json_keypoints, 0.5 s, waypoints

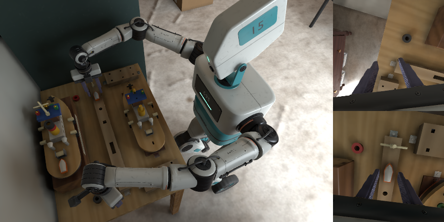R 572 -372 76, 0 0 -100, -100 2 0, 50. L 623 190 137, -1 0 -100, 39 -92 0, 56. Base. Camera 518 437 1011, -22 -50 -84, -92 40 0
{"right": {"points": [571.7, -371.9, 196.1, 606.6, -373.0, 76.0, 536.4, -371.7, 76.1]}, "left": {"points": [623.8, 190.4, 257.2, 638.0, 155.1, 137.2, 608.2, 225.3, 137.2]}, "base": [0.0, 0.0, 0.000]}

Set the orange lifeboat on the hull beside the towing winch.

{"right": {"points": [571.2, -373.0, 168.5, 600.6, -372.7, 48.6, 542.4, -372.2, 48.4]}, "left": {"points": [623.8, 190.3, 257.1, 638.0, 155.0, 137.1, 608.2, 225.2, 137.1]}, "base": [0.0, -0.1, 0.000]}
